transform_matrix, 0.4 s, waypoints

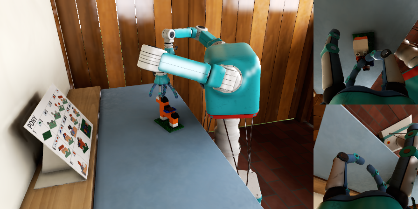R 396 -345 200, 1 0 -100, -29 96 -1, 11, tips 0 -13 111, 96 0 108, 0 12 111, -92 0 112. L 362 80 149, -3 2 -100, -12 -99 -1, 4, tips 0 8 112, 76 0 122, 0 -9 112, -76 0 122. Base. Camera 126 1216 651, 21 -88 -43, -98 -21 -5
right matrix: -0.957 -0.290 0.006 0.396 -0.290 0.957 -0.004 -0.345 -0.005 -0.005 -1.000 0.200; gripper: 0.011; thumb: 0.000 -0.013 0.111; index: 0.096 0.000 0.108; middle: 0.000 0.012 0.111; ring: -0.092 0.000 0.112
left matrix: 0.992 -0.120 -0.027 0.362 -0.120 -0.993 0.016 0.080 -0.029 -0.013 -1.000 0.149; gripper: 0.004; thumb: 0.000 0.008 0.112; index: 0.076 0.000 0.122; middle: 0.000 -0.009 0.112; ring: -0.076 0.000 0.122
base: 0.000 0.000 0.000

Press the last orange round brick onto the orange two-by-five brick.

right matrix: -0.960 -0.279 0.011 0.396 -0.279 0.960 -0.004 -0.344 -0.010 -0.007 -1.000 0.200; gripper: 0.012; middle: 0.000 0.013 0.111; ring: -0.095 0.000 0.109
left matrix: 0.992 -0.120 -0.029 0.362 -0.120 -0.993 0.017 0.081 -0.030 -0.013 -0.999 0.146; gripper: 0.003; thumb: 0.000 0.009 0.111; middle: 0.000 -0.010 0.112; ring: -0.075 0.000 0.122
base: -0.001 0.000 0.000
